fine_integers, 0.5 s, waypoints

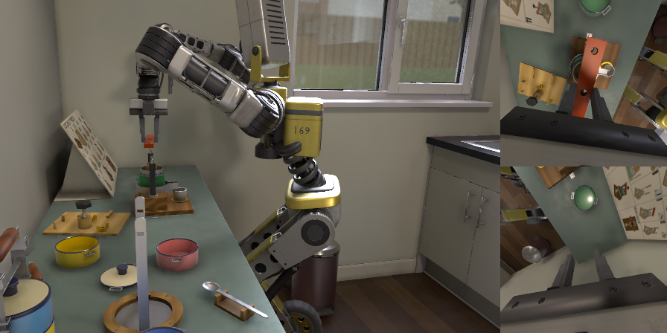R 459 -220 343, 0 0 -100, 99 13 0, 36. L 395 97 221, 0 1 -100, -95 -32 0, 27. Base. Camera -85 1312 465, 13 -96 -25, -99 -14 3
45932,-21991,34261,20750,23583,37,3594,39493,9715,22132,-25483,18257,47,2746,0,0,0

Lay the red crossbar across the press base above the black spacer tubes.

45935,-21999,34279,20753,23584,43,3594,39354,9464,20699,-26179,17343,38,1749,4,4,-4
